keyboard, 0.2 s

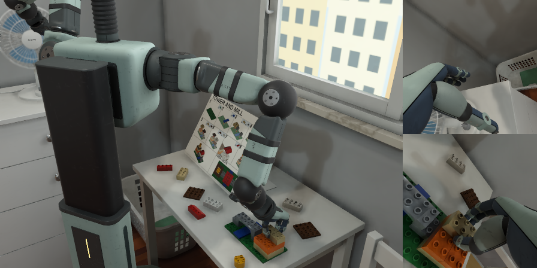R 204 730 843, 1 100 2, 85 -2 53, 25, tips 13 20 104, 20 57 105, 5 57 104, -8 36 47. L -565 326 1425, 0 100 0, -41 0 -91, 81, tips 13 10 103, 18 -89 104, 3 -90 105, -11 -90 102. Base. Camera 792, -1 43 90, 100 1 0

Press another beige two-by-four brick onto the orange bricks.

R> a1 f4 x15 thumb 1 0 -1 L> a1
